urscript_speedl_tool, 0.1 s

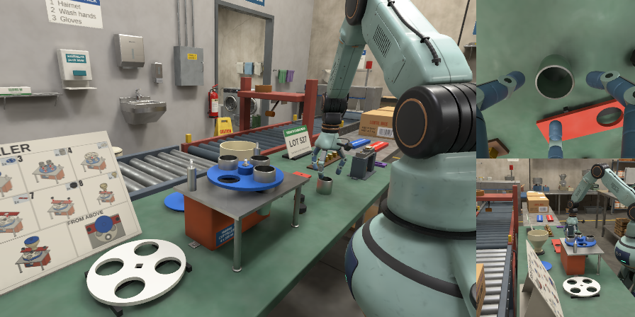R 333 341 963, 0 100 0, -100 0 4, 80, tips 0 -48 146, 41 24 146, -42 24 146. Base. Camera 426, 1 30 95, 100 -2 0

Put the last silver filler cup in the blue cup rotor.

speedl(in_tool([0.007, -0.010, 0.066, 0.00, 0.00, 0.00]), a=5)
rq_move(125)
set_thumb([0.000, 0.018, 0.000])
set_index([-0.014, -0.009, 0.000])
set_middle([0.014, -0.004, 0.000])
set_base([0.000, 0.000, 0.00])
